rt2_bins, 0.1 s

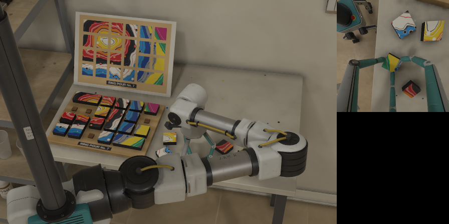R 355 -439 20, 0 0 -100, 65 -76 0, 52, tips 0 -32 199, 29 16 199, -28 15 199. Base. Camera -718 -135 1356, 70 -15 -70, -26 -96 -6

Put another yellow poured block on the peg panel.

0 128 128 128 128 128 128 203 128 128 128 128 128 128 128 128 128 128 128 128
